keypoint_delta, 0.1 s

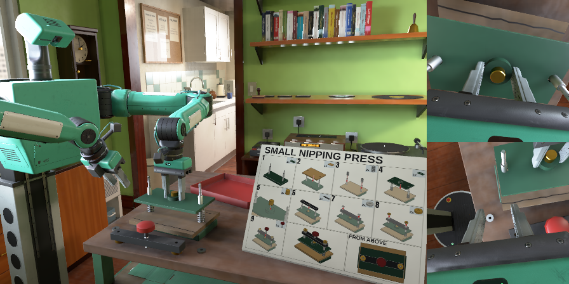R -290 318 972, 27 82 50, 88 0 -47, 42. L -133 378 1010, 0 100 0, -89 -1 46, 44. Base. Camera 483, -1 21 98, 100 3 0

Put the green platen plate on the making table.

R498499501501501500501500500 L498458501510501494492500503
